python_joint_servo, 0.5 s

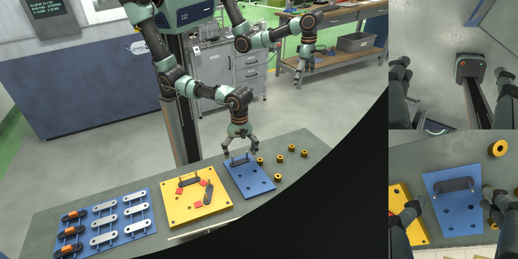R joints 8 -5 85 -5 -93 -51, 463 -205 74, -1 0 -100, 62 78 -1, 86, tips 0 -52 146, 12 51 147, -12 51 147. L joints 18 4 97 5 -115 91, 497 261 210, 0 0 -100, 0 -100 0, 126, tips 0 75 145, 12 -74 147, -12 -74 147. Torso joints 945. Base. Camera 843 -761 680, -61 54 -58, 73 67 -14
right.servo_j([0.143, -0.087, 1.479, -0.090, -1.626, -0.894])
right.gripper.move(0.086)
right.move_thumb(0.000, -0.052, 0.146)
right.move_index(0.012, 0.051, 0.147)
right.move_middle(-0.012, 0.051, 0.147)
left.servo_j([0.311, 0.076, 1.696, 0.079, -2.006, 1.581])
left.gripper.move(0.126)
left.move_thumb(0.000, 0.075, 0.145)
left.move_index(0.012, -0.074, 0.147)
left.move_middle(-0.012, -0.074, 0.147)
torso.move(0.945)
base.move(0.000, 0.000, 0.000)

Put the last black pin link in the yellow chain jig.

right.servo_j([0.141, -0.077, 1.414, -0.074, -1.549, -0.890])
right.gripper.move(0.085)
right.move_thumb(0.000, -0.050, 0.146)
right.move_index(0.012, 0.050, 0.147)
right.move_middle(-0.012, 0.049, 0.147)
